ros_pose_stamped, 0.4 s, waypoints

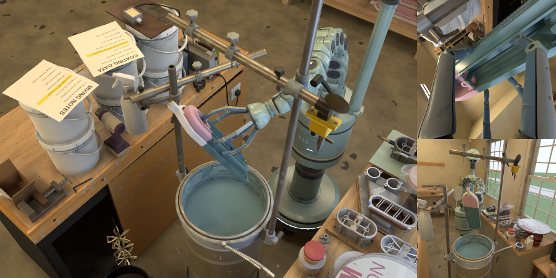R 679 -108 371, 75 -53 -41, 58 82 0, 114, tips 0 -64 199, 84 -27 192, 37 50 196, -37 51 196, -84 -27 192. Camera 1443 519 1525, -49 -42 -76, -64 77 -2
pose: {position: {x: 0.6791, y: -0.1080, z: 0.3707}, orientation: {x: 0.254, y: 0.800, z: -0.164, w: 0.518}}
gripper: {position: 0.1136}
thumb: {thumb_x: 0.0000, thumb_y: -0.0636, thumb_z: 0.1987}
index: {index_x: 0.0843, index_y: -0.0274, index_z: 0.1917}
middle: {middle_x: 0.0366, middle_y: 0.0504, middle_z: 0.1958}
ring: {ring_x: -0.0371, ring_y: 0.0510, ring_z: 0.1960}
little: {little_x: -0.0840, little_y: -0.0273, little_z: 0.1920}

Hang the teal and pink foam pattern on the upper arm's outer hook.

pose: {position: {x: 0.6683, y: -0.1131, z: 0.3774}, orientation: {x: 0.247, y: 0.787, z: -0.166, w: 0.540}}
gripper: {position: 0.0984}
thumb: {thumb_x: 0.0000, thumb_y: -0.0556, thumb_z: 0.1987}
index: {index_x: 0.0846, index_y: -0.0278, index_z: 0.1916}
middle: {middle_x: 0.0336, middle_y: 0.0464, middle_z: 0.1958}
ring: {ring_x: -0.0351, ring_y: 0.0480, ring_z: 0.1960}
little: {little_x: -0.0849, little_y: -0.0282, little_z: 0.1916}
